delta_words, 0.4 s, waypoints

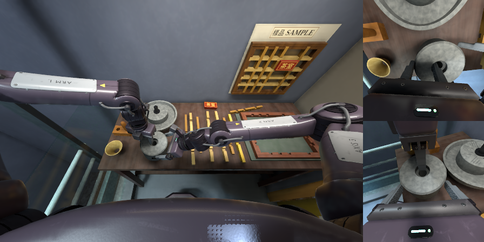R -86 530 254, -75 63 19, 25 0 97, 110. L -170 518 276, -4 100 -1, 97 3 -25, 46. Base. Head 0 53. Camera 616, 0 80 60, 100 0 0

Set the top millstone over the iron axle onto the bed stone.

R left 18 up 14 away 6 tipaway 1 tipleft 3 close 1 L right 18 up 5 near 4 cw 1 tipright 2 close 10 B500500500
